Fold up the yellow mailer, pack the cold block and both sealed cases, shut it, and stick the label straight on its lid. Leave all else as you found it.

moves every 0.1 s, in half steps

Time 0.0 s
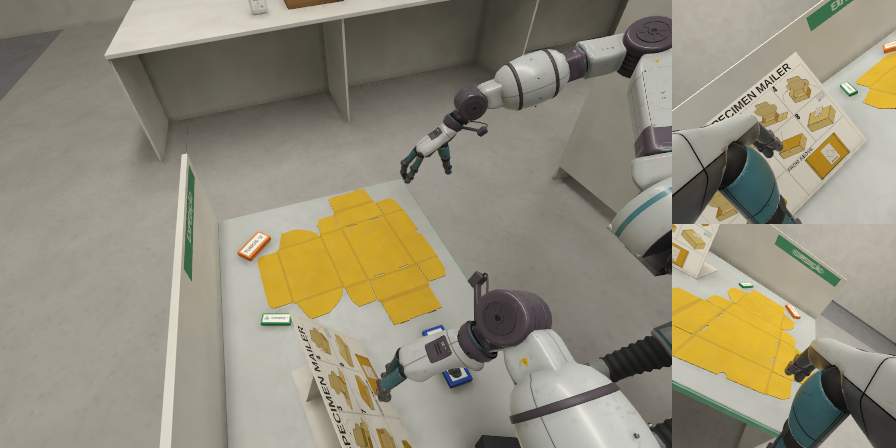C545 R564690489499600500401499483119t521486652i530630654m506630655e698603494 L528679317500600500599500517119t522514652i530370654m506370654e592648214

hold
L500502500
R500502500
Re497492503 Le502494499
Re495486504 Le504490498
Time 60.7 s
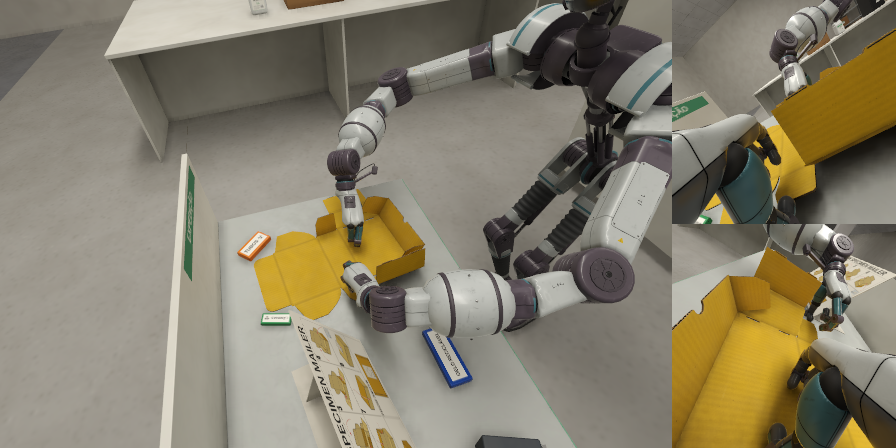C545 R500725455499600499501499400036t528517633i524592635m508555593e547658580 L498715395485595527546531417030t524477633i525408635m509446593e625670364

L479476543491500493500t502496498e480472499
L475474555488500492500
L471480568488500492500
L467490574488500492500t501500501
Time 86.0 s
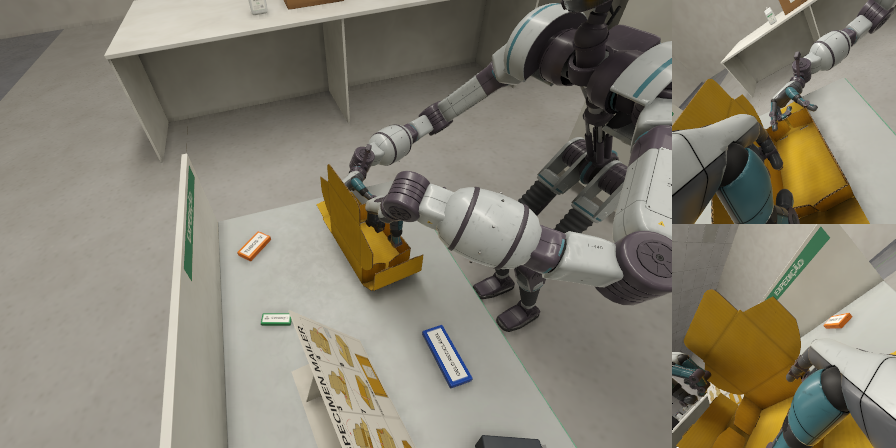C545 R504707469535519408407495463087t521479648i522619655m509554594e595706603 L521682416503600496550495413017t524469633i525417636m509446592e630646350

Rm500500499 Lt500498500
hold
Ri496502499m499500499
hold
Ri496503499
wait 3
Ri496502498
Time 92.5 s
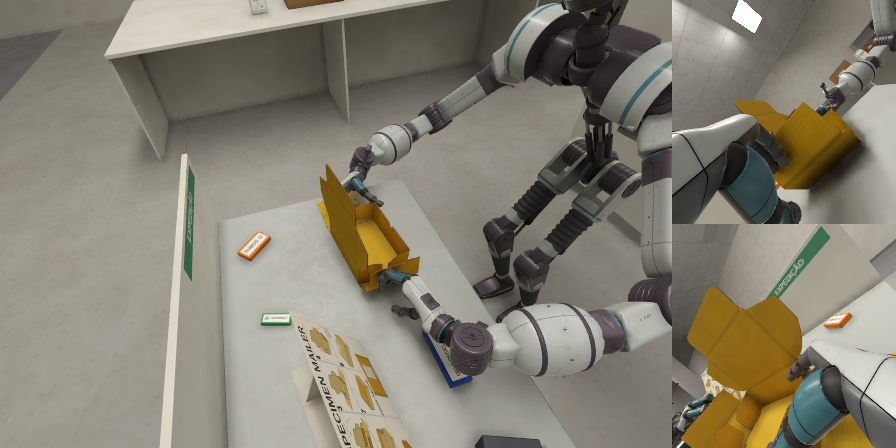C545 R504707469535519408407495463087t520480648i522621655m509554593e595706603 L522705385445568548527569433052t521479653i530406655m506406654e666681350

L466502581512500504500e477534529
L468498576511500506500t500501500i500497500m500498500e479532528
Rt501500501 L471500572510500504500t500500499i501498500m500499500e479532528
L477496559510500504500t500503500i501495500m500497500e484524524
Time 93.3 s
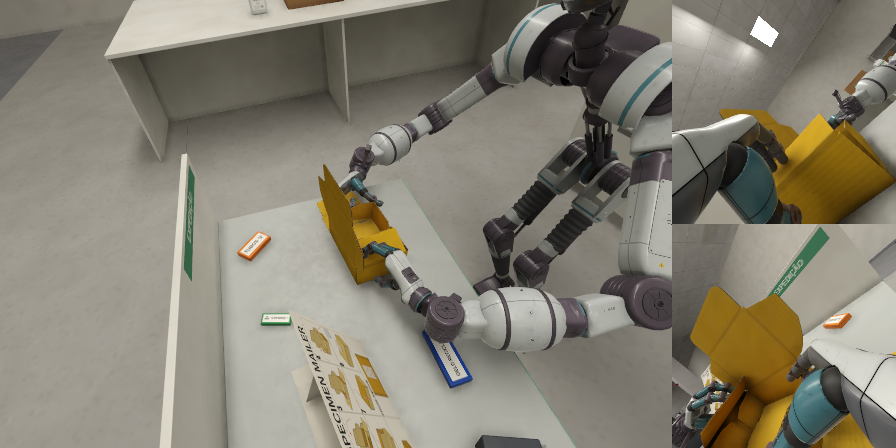C545 R504707469535519408407495464087t521480648i522620655m509555593e595706603 L513702407441559556523578442060t521482653i530400654m506402655e659690359

Rt500500501 L490496523505500502500t500501500i500499500m500499500
L488500524t500504500i500496500m500496500
Rt501500501 L488502524t500505500i500495500m500495500
Rt501501500 L492500518
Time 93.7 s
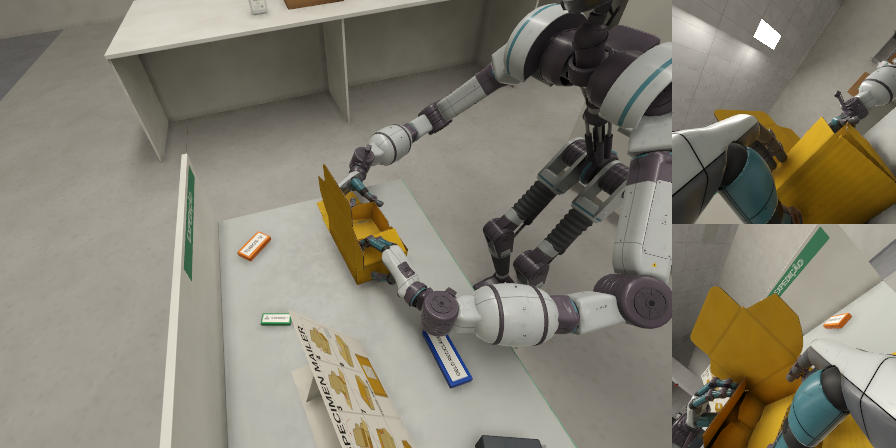C545 R504707469535519408407495464087t521480649i522620655m509555593e595706603 L511701411441557557522580444070t521486653i530394654m506397655e657692362

Rt501502500 Lm500498500
L498502501
Rt500501500
Li500501500
Ri498500499
Li500502500
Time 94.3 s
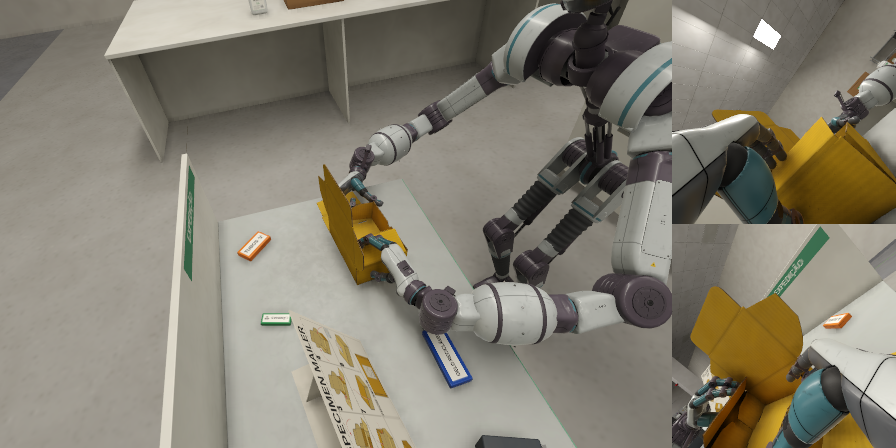C545 R504707469535519408407495464086t521480648i522619655m509555593e595706603 L511701412441557557522579444073t521488653i530393654m506396655e657693362

L502500499i499503501
L503500501
Ri497500500 Li500503500
Rm500500499
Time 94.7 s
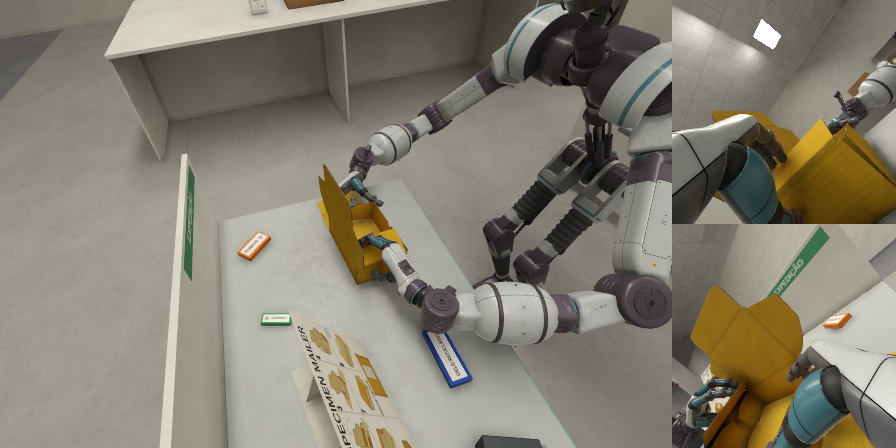C545 R504707469535519408407495464086t521480648i522619655m509555593e595706603 L511701412441557557522579444072t521488653i529395655m506396655e658693362

Ri498499500
Rt500502501i498498501
Ri498498500
hold
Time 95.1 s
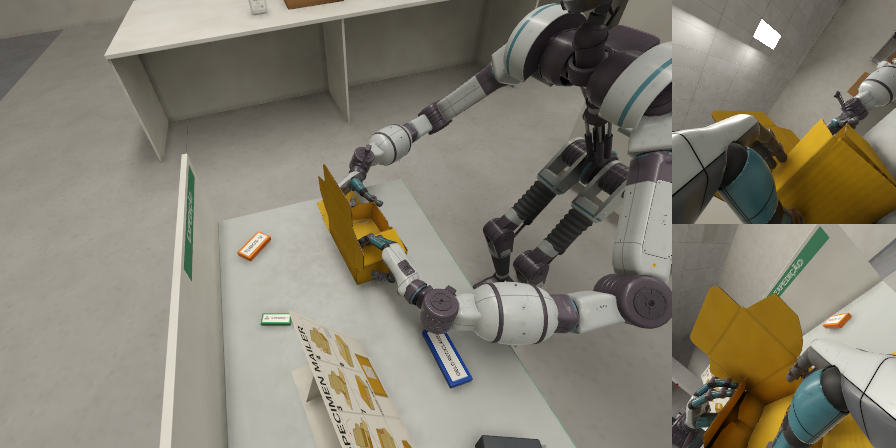C545 R504707469535519408407496464086t521480648i522618656m509555593e595706603 L511701412441557557522579444072t521488653i530396655m506396655e658693362

hold
Rt500501500
Rm500500501
hold
Ri497499500 Li500501500
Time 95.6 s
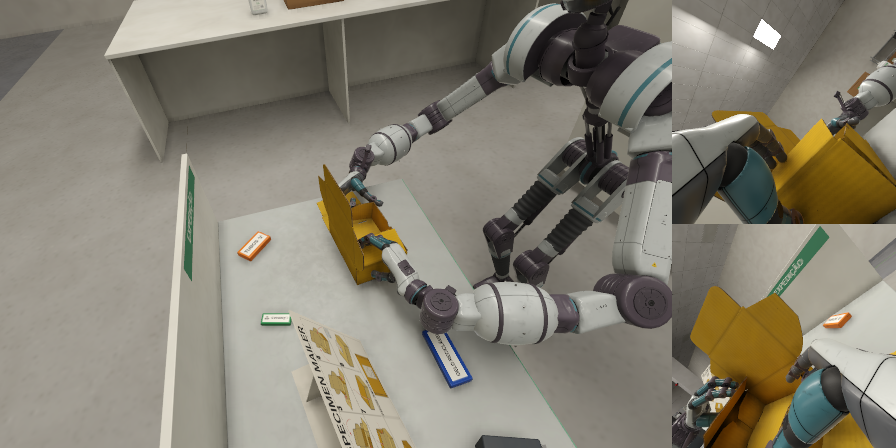C545 R504707469535519408407496463085t521480648i522617655m509555593e595706603 L511701412441557557522579444072t521488653i530396655m506396655e658693362

Rt500502501
hold
Ri497500500
hold
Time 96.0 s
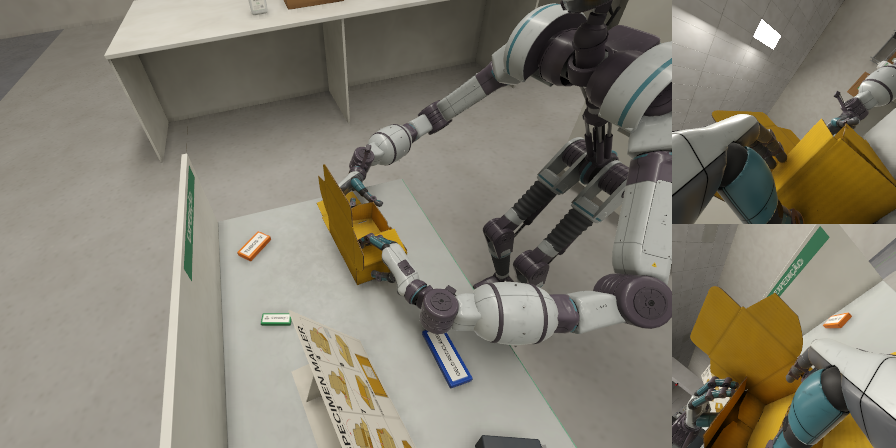C545 R504707469535519408407496463085t521481648i522619656m509555593e595706603 L511701412441557557522579444072t521488653i530396655m506396655e658693362

Rm500499500
hold
Ri497499499
Ri497500499
hold
Rm499500499
Ri498501500
Ri498500500m500501499
Ri498501499 Li501501500
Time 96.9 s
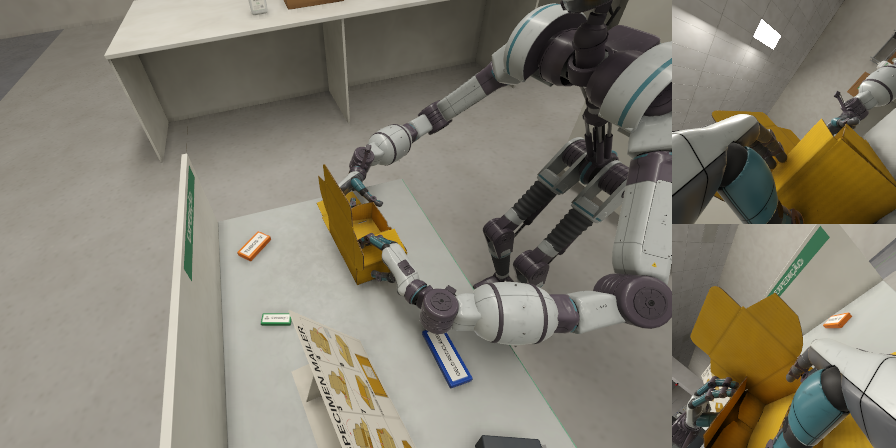C545 R504707469535519408407496463085t521481648i522618655m508554592e595706603 L511701412441557557522579444072t521488653i530396655m506396655e658693362

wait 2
Rm500500501
Rt501501500i498501500
Ri498500500
hold
Ri498498500 Li499500500
hold
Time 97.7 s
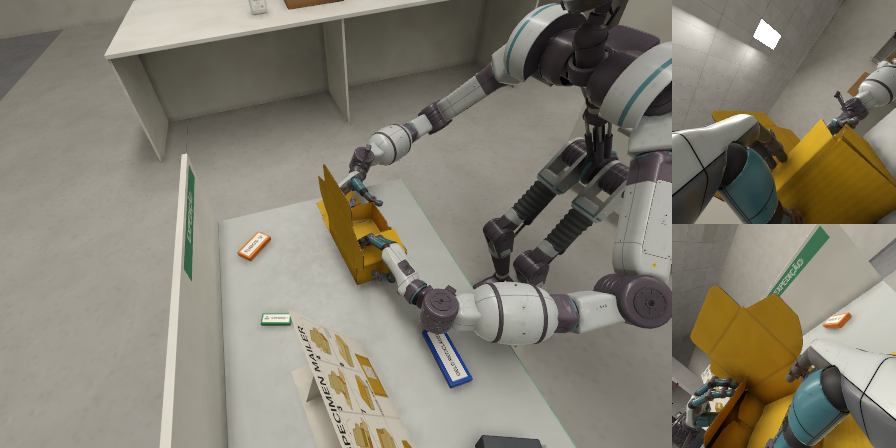C545 R504707469535519408407496463085t521481648i522618655m508554593e595706603 L511701412441557557522579444072t521488653i530396655m506396655e658693362

Ri497498501
hold
Ri497499500
Ri497499499
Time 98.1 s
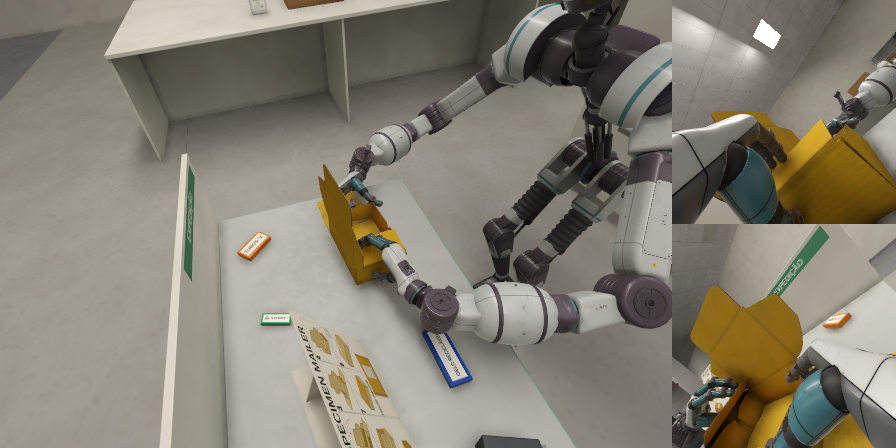C545 R504707469535519408407496463085t521481648i522618656m508555593e595706603 L511701412441557557522579444072t521488653i529396655m506396655e658693362

Ri498502499
Lt500499500i500501500m500501500
Ri497504498 L487502505491498499500t500497500i500502500
Ri497504498 L472504511479496502500t501491500i500506500m500503500e480474487
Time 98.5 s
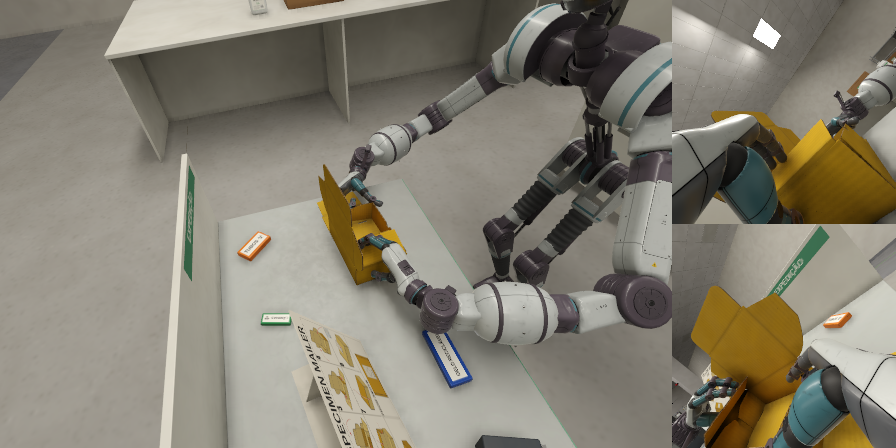C545 R504707469535519408407496463084t521481648i522618656m508555593e595706603 L511701412440558556523578442071t521488653i529396655m506396655e657692362

L472504516470494501500t501488500i500508500m500504500
Rm500499500 L484508515464490502500t501494500i500503500m500502500
Ri498500500 L497508514462488502500t500495500i500504500m500503500
Rt501500500 L503508512463488504500t501496500i500503500m500503500
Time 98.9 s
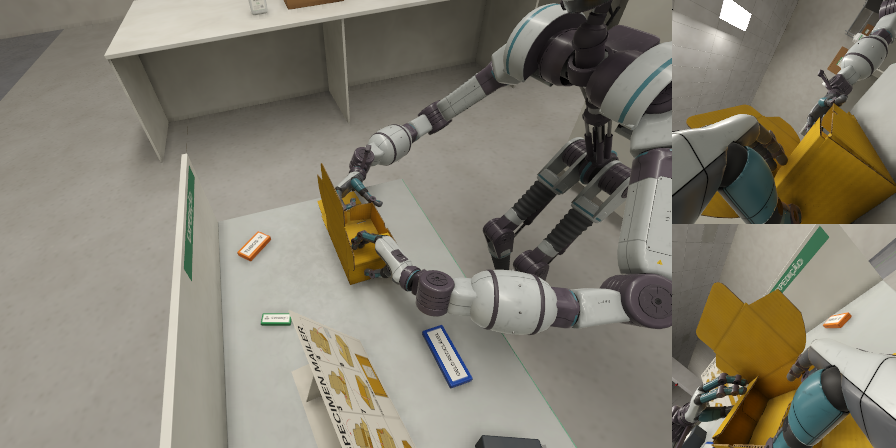C545 R504707469535519408407496464085t521481648i522621654m508554593e595706603 L507703414437568537526563427060t521481653i529402655m506400655e656684356

Ri498499500 L501510513462490502500i500504500m500504500e501440461
Ri498498500 L498514512461492501500t501496500i501504500m500503500e492432460
Rm501500500 L497514510460492501500t501495499m500503499e485428463
Ri499498501 L499518509458492504500t500495499i500503499m500503499e482432471
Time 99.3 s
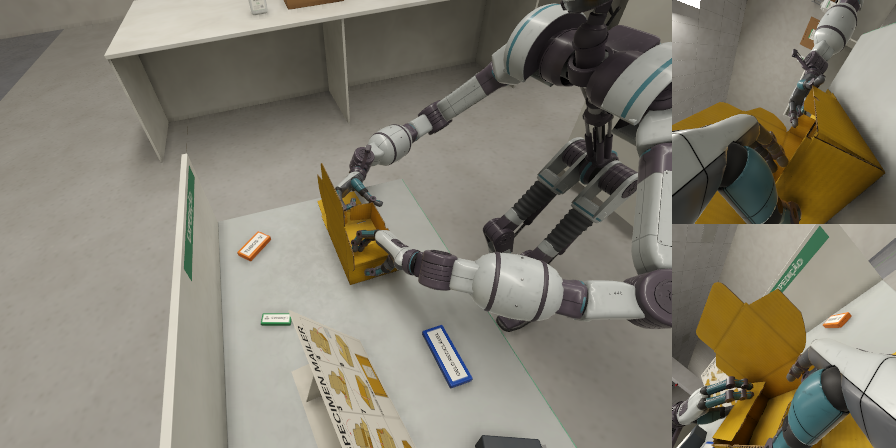C545 R504707469535519408407496464085t522481648i522620655m509554593e595706603 L507706415434574513531542415052t521478653i530406655m506404654e655672349

Ri498497501 L499518509458494504500t500495500i500503500m500503500
Rm500500499 L501524508457496505500t500496500i500503500
L502526506458496504500m500502500
Ri498499500 L503526503462498507500t501495500i500504500m500503500
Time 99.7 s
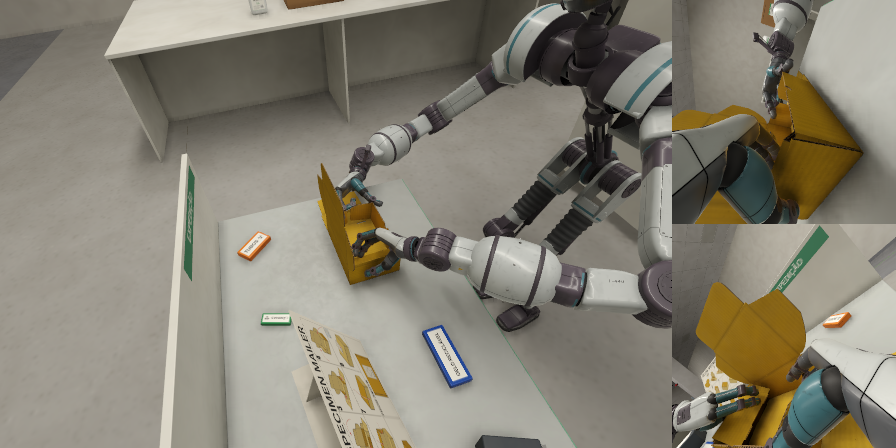C545 R504708469535519408407496464085t522481648i522619656m509554593e595706603 L507710416431572489533517407046t520475653i530409654m506407654e651663346

Rm499501500 L502524499468498506500t501494499i500504499
Ri498500499 L502524499473498507500t501493499i500505499m500503500
Ri499501499 L500518496481498506500t501492499i500505500m500504500
L502516495t501493499i500505500
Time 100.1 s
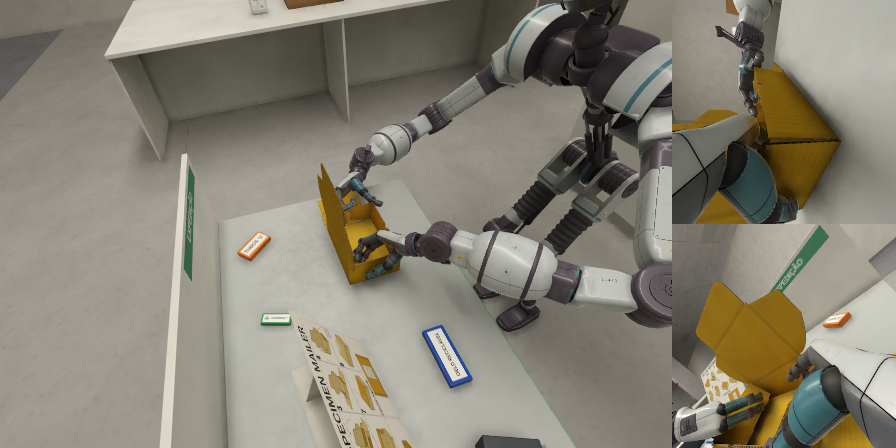C545 R504708469535519408407496463085t522481648i522619655m508555593e595706603 L507714415428565475534501406037t521469652i529413654m506411654e651667348

L501512493t501492499i500506499m500504499
L501512493t501492499i500507499m500504499
Rt500501501m500499500 L504510488t501492498i500508498m500504499
Ri498500500 L505510481t502491499i500508499m500503500
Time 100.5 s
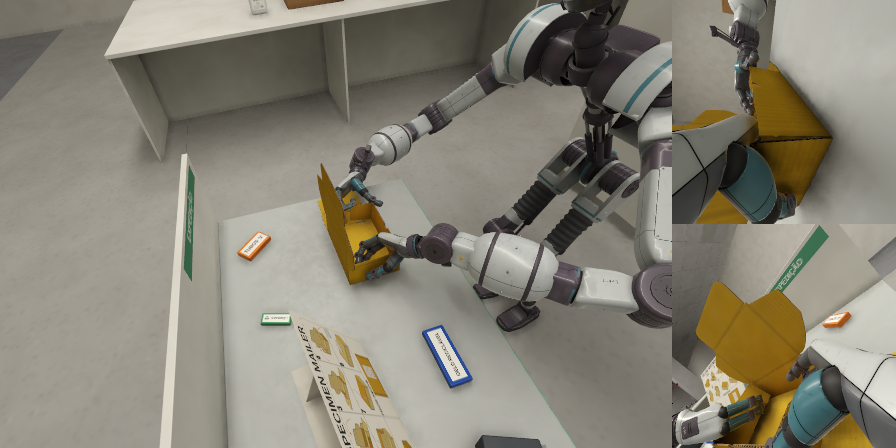C545 R504708469535519408407496464085t522481648i522620655m508555593e595706603 L508715414428564474534500406028t520464652i529415654m506416653e652668347

L505508481t502491498i500510498m500503499
Rt499503503 Li501511498m500503500
Rt499504503i497499500 Lt501493498i500513497m500504499
Lt501493499i500513497
